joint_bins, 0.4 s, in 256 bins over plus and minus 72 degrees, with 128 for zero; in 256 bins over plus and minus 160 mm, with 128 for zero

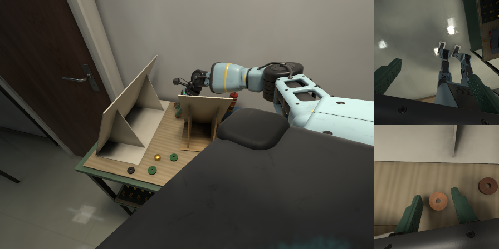R joints 89 64 -92 70 -64 49 -54, 566 -453 48, 37 39 -85, 73 -68 1, 47. L joints 151 59 -91 131 -47 102 -103, 260 240 388, 0 0 -100, 0 -100 0, 110. Torso joints 482. Base. Head -46 46. Camera 115 -58 556, 49 -50 -71, -72 -70 0

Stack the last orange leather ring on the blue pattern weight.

125 127 128 126 128 124 127 108 128 128 128 128 128 128 128 255 128 128 128 128 128 128
